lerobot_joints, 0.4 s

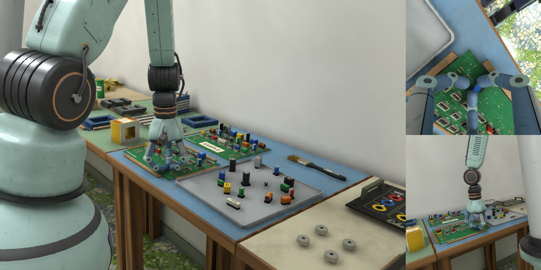R joints -34 24 132 -28 17 -61, 269 191 8, 2 -4 -100, -52 85 -5, 18, tips 0 -16 131, 15 7 132, -16 7 132. Torso joints 222. Base. Camera -108 -641 411, 48 82 -31, 87 -49 3
{"j1.pos": -33.8, "j2.pos": 23.9, "j3.pos": 132.4, "j4.pos": -28.1, "j5.pos": 17.4, "j6.pos": -61.0, "grip.pos": 12, "thumb_x.pos": 0.0, "thumb_y.pos": -15.8, "thumb_z.pos": 130.8, "index_x.pos": 15.4, "index_y.pos": 6.7, "index_z.pos": 132.1, "middle_x.pos": -16.4, "middle_y.pos": 7.3, "middle_z.pos": 132.2, "t1.pos": 222.0, "forward.pos": 0.0, "left.pos": 0.0, "turn_left.pos": 0.0}

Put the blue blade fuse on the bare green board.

{"j1.pos": -34.0, "j2.pos": 22.1, "j3.pos": 132.6, "j4.pos": -25.8, "j5.pos": 18.9, "j6.pos": -63.2, "grip.pos": 2, "thumb_x.pos": 0.0, "thumb_y.pos": -16.2, "thumb_z.pos": 130.7, "index_x.pos": 9.9, "index_y.pos": 6.0, "index_z.pos": 129.4, "middle_x.pos": -11.0, "middle_y.pos": 6.9, "middle_z.pos": 129.8, "t1.pos": 222.0, "forward.pos": 0.0, "left.pos": 0.0, "turn_left.pos": 0.0}
